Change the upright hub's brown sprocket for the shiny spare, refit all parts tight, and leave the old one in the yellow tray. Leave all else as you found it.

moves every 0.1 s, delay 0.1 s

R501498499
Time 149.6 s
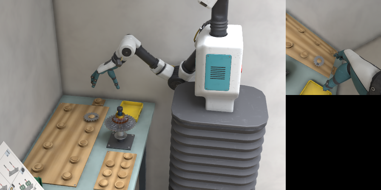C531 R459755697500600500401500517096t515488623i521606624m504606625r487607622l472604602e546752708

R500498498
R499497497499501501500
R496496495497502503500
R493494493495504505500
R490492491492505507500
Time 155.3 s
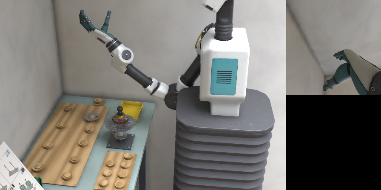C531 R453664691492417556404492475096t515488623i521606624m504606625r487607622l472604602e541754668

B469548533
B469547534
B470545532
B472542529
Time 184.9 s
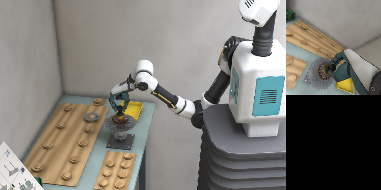C531 R478754647500600500406500533017t515531624i523562625m506563625r490540561l479540555e564753634

hold
Rr500501497l500500498
hold
hold
R500498499500496500500t502521493r500501499l500501499
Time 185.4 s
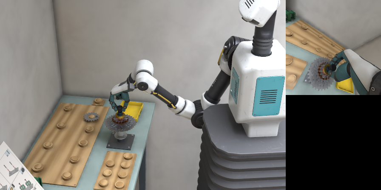C531 R478754647500600500406500533017t515531624i523562625m506563625r490541557l479540552e564753634

R500498499500492500500
R501497499500486500500
R501497499500482500500r499501499l500501499
R501497499500480500500
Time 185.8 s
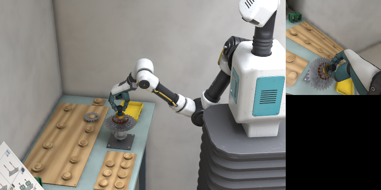C531 R478754647500600500402500521016t515531624i523562625m506563625r490542556l478541551e565753637

R501497499500480500500
R501497499500482500500
R500496499500485500500
R500493499499490501500
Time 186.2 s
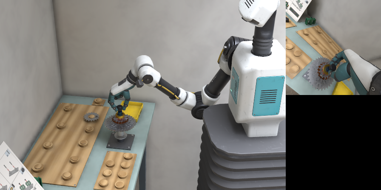C531 R478754647500600501400500497016t515531624i523562625m506563625r490542556l478542551e566751648

R500488499
R501485499
R500484499500500500500
R500489499
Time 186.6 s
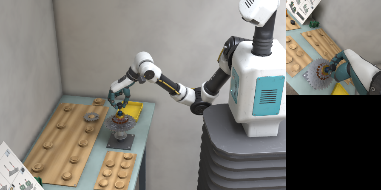C531 R478750648500600500400499491016t515531624i523562625m506563625r490542556l478542551e566749653

R501494499
hold
hold
hold
hold
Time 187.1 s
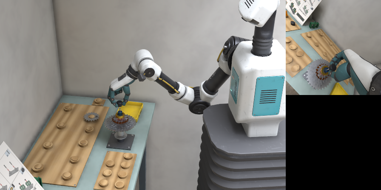C531 R478748648500600500400500490016t515531624i523562625m506563625r490542556l478542551e564749654

R496497510
R491495522
R485493538
R481495547500502500500
R479499553500506500500
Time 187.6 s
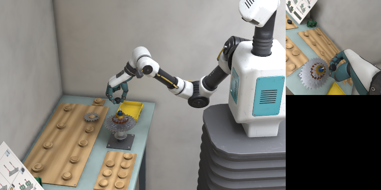C531 R475747655500600500400500490016t515531624i523562625m506563625r490542556l478542551e564744663

R479506553500510500500
R480511551500513500500
R480515551501516501500
R480517550501517501500
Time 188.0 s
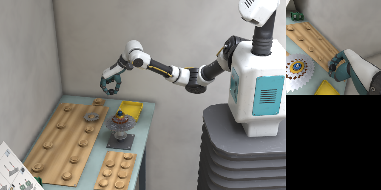C531 R466749676501600499400501501016t515531624i523562625m506563625r490542556l478542551e562735675

R480519552501518501500
R481522550501517500500
R482527546501516500500
R484535538501513500500
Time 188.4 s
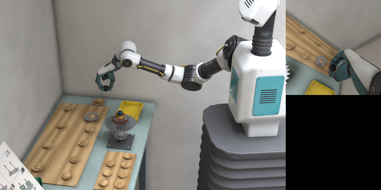C531 R459757696500600499403501523016t515531624i523562625m506563625r490542556l478542551e557732675

R488544530501511501500
R493552518
R498555507501503501500
R500552500501501500500
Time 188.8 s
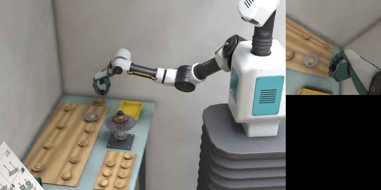C531 R453776709500600499407500538016t515531624i523562625m506563625r490542556l478542551e550732669

R501545498
R501531497
R502520498
R501510498
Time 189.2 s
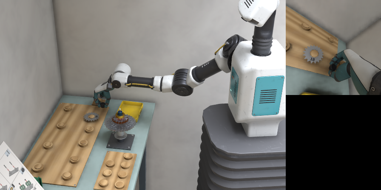C531 R453792709501600500408501538016t515531624i523562625m506563625r490542556l478542551e547733665

R501507499
hold
hold
R501498499
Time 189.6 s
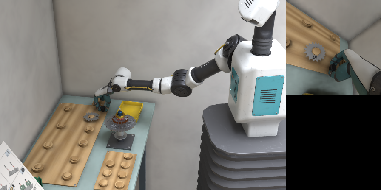C531 R453795709500600500408500538016t515531624i523562625m506563625r490542556l478542551e546733664

hold
Rt502520493m500491496r500501500
Rt501510497i499494498m500495498
Rt500501500i500500501m500499500r500499500
Rt500498500i500502500m500502500r500499500
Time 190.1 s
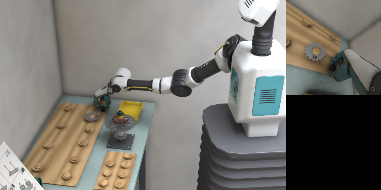C531 R453795709500600500408500538017t514530624i523562625m506563625r490543556l478542550e546733664

Rt500496500i500504500m500504500
Rt500493500i500509499m500508500r500499502l500499501
Rt501493500i500509500m500508500r500499506l500499503
Rt501496500i500506500m500505500r500500505l501498506
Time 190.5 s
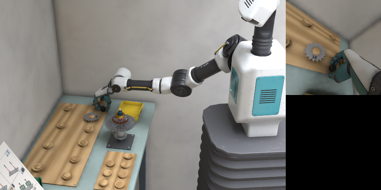C531 R453795709500600500408500538032t514523624i524570625m506570625r490541558l478541552e546733664

Rm500501500r500499503l501499504
Rr500500502
Rr500500502l500500502
Ri500499500r500500502
R501499499r500500502
R501500499r500500502l500500502
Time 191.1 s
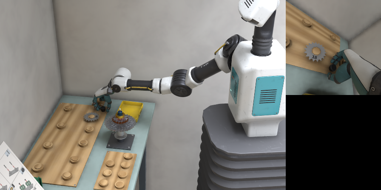C531 R453795709500600500408500538034t515522624i524572625m506571625r490541563l478540557e546733664

Rr500500502
hold
Rr500499501l501500501
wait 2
R502489498i501501500
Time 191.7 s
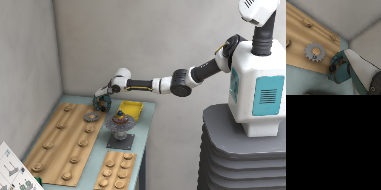C531 R453795709500600500408500538034t515522624i523571625m506571625r490540566l479539559e546732664

R502479498
R502470499
R502471500
R502480499i499500500
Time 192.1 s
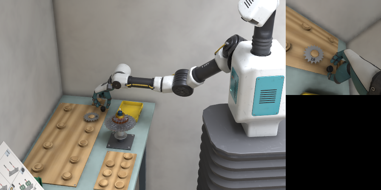C531 R453788709500600500408500538034t515522624i524572625m506571625r490540566l479539559e548733665

R501490499
hold
hold
hold
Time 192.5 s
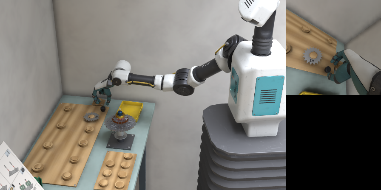C531 R453785709500600500408500538034t515522624i523572625m506571625r490540566l479539559e549733667

hold
R502497500
hold
R502497500
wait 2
R501486499500502500500t500493500i500507500m500508500
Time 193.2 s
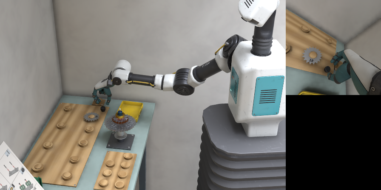C531 R454785709500600500408500538034t515522624i523572625m506571625r490540566l479539559e549733667

R501472499500504500500
R502455497500507501500m500506500
R504447492500508501500t500497500
R509448479500508500500
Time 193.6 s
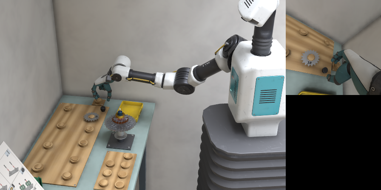C531 R454774709500600500410500544048t515516624i523578625m506579625r490540566l479539559e551733670

R515456466501508500500
R519468453501507500500
R522477448500506501500
R523483444500504501500
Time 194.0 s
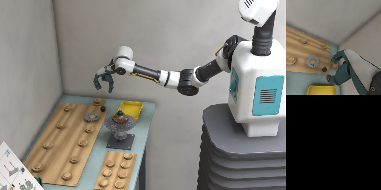C531 R458760699499600501415499552049t515515624i523579625m506579625r490540566l479539559e555736669

R523486444500504500500
R522487443500504500500
R522486443500504500500
R522486443500504500500
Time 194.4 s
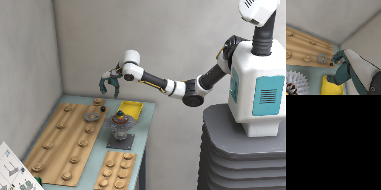C531 R467754675497600502418497558049t515515624i523579625m506579625r490540566l479539559e558746653

R523486443501504500500
R522488446501504500500
R520492451501504500500
R514502464
